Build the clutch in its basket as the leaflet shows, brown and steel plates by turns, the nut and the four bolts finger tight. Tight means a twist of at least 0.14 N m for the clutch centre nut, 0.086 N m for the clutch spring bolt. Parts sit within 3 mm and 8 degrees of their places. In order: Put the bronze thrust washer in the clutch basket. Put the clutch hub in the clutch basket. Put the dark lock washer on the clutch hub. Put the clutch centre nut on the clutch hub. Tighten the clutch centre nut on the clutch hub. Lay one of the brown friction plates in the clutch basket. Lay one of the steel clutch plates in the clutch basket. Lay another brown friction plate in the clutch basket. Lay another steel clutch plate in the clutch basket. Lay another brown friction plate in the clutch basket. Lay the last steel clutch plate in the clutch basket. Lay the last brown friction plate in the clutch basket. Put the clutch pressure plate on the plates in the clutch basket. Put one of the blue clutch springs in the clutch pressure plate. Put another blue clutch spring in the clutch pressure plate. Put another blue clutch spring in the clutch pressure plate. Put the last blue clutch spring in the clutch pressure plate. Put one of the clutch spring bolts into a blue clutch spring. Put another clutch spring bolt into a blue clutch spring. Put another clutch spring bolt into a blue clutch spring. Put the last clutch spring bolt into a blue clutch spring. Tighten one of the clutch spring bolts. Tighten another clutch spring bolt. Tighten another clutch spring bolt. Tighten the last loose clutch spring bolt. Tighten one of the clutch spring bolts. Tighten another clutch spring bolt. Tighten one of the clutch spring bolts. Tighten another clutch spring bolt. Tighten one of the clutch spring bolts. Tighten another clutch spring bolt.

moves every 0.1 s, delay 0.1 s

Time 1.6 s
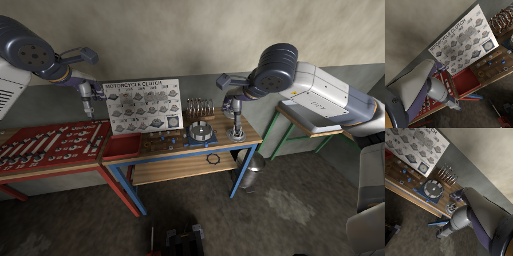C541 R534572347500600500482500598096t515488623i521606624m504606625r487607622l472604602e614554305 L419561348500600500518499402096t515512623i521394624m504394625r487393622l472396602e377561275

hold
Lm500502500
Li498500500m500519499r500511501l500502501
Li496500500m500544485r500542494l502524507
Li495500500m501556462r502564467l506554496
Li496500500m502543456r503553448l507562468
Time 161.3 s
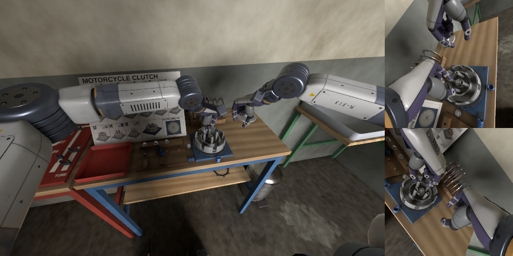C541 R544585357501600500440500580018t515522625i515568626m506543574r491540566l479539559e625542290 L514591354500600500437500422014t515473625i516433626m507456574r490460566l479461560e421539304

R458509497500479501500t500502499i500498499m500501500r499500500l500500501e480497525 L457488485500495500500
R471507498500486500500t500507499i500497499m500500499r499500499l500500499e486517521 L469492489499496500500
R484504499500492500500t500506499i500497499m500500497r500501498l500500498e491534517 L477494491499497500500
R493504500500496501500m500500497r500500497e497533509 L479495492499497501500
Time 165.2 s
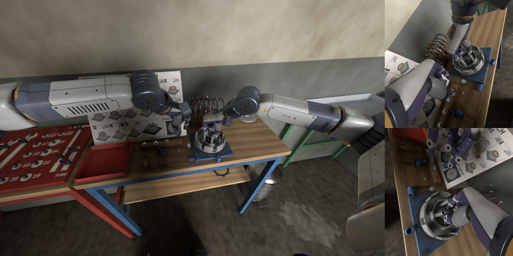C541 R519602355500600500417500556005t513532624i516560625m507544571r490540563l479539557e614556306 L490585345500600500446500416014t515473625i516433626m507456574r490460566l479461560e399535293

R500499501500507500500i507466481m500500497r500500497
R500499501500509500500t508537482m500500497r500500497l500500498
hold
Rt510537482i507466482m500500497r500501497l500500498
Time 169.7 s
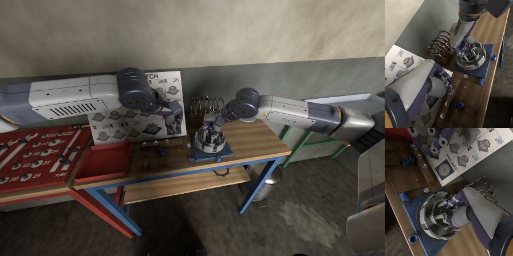C541 R519601355499600500431500572000t516536622i518557623m506544571r490541563l479540557e613555307 L484583343500600500448500414003t515466624i516441625m507456575r490460566l479461560e394534289

R502503502500493499500t503525489i503476488m500500497l500500498
R502502502500487499500t504526489i504475488m500500497r500500497l500500498
R502498502500489499500t504527488i504474487m500500497r500500497l501501498 L501501502
R502492502t502524489i503478489m500500497l500501498
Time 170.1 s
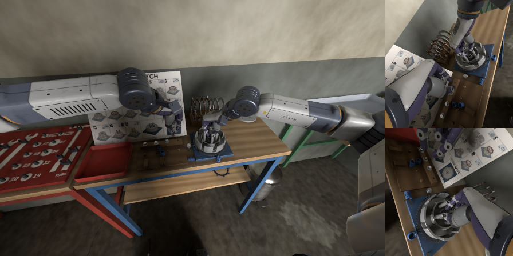C541 R519601355500600500423500563000t516537623i517556623m506544568r490540560l479540555e613555306 L484583343500600500448500414004t515467625i516440625m507456575r490460566l479461560e394534289

R502486503t502517493i503483493m500500497r500501497l500501498
R502481503t501511496i501489496m500500497l500500498e501489499
R501483500t500491504i498510504m500500509r500500508l500498506
R500485500500501500500
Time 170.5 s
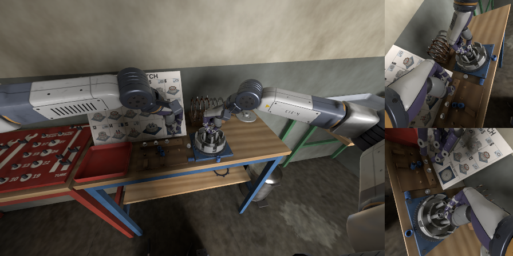C541 R519594356500600500422500562000t515541622i517553623m507544565r491541559l479540553e613552306 L484583343500600500448500414004t515467625i516440625m507456575r490460566l479461560e394534289

R499490502500503500500
R499496502500503501500t499496501m500500502
Rm500500501
hold
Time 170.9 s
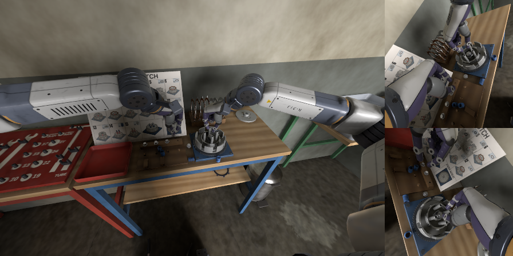C541 R519592356499600500424500564004t515533625i516561626m507544574r490541566l478539559e613551306 L484583343500600500448500414004t515467625i516440625m507456575r490460566l479461560e394534289

R500499501500502500500
R498498504501508501500
R496496508502515502500
R494493512504524502500
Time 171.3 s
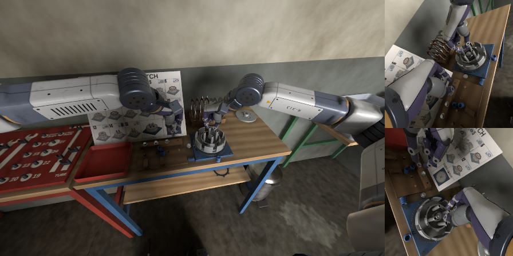C541 R518591358498600501431498573004t515533625i516561626m507544575r490541566l478539559e612551307 L484583343500600500448500414004t515467625i516440625m507456575r490460566l479461560e394534289

R493491515504530502500
R492491516505532503500
R491491517505533504500
R491491517505533505500
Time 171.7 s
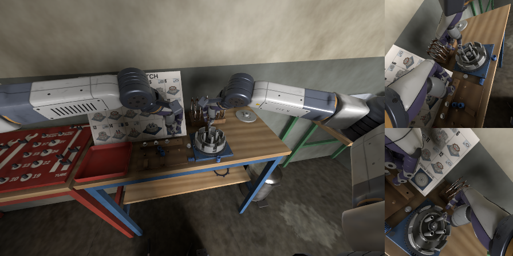C541 R515587365496600509470490595004t515533625i516561626m507544575r490541566l478539559e605549313 L484583343500600500448500414004t515467625i516440625m507456575r490460566l479461560e394534289

R492491517504533505500
R492491517504533505500
R492491517504533506500
R492492517504532507500
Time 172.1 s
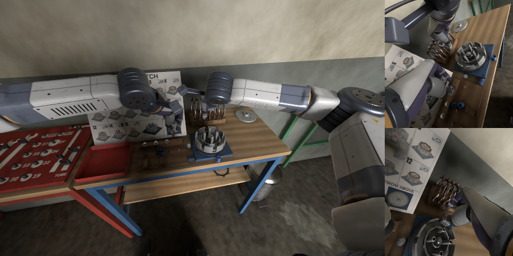C541 R512584371494598516512484598004t515533625i516561626m507544575r490541566l478539559e595547319 L484583343500600500448500414004t515467625i516440625m507456575r490460566l479461560e394534289

R492491517503532507500
R492491516503532508500
R491492516503532509500e462486510
R492493516503531509500e463476506
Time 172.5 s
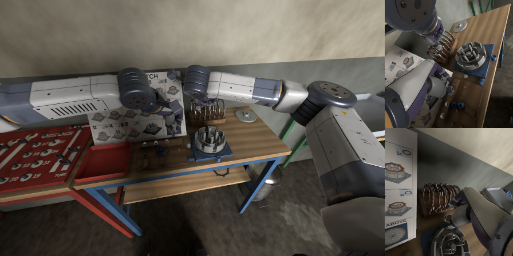C541 R509580378492597524556485581004t515533625i516561626m507544575r490541566l478539559e581546325 L484583343500600500448500414004t515467625i516440625m507456575r490460566l479461560e394534289

R492490517503532510500e464469502
R492490516503531510500e463471500
R492491517503531511500e462474498
R493494516502529510500e463478496
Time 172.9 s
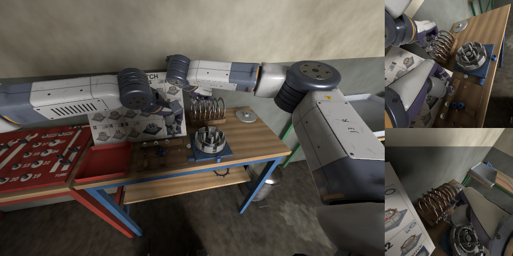C541 R505577386491594532588493547004t515533625i516561626m507544575r490541566l478539559e565535326 L484583343500600500448500414004t515467625i516440625m507456575r490460566l479461560e394534289

R494496515502525509500e467487497
R495502511502515506500
R498507507
R500507503
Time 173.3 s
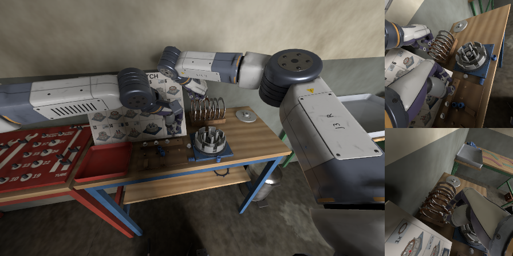C541 R503576392491592537598502519004t515533625i516561626m507544575r490541566l478539559e552530325 L484583343500600500448500414004t515467625i516440625m507456575r490460566l479461560e394534289

hold
hold
hold
hold
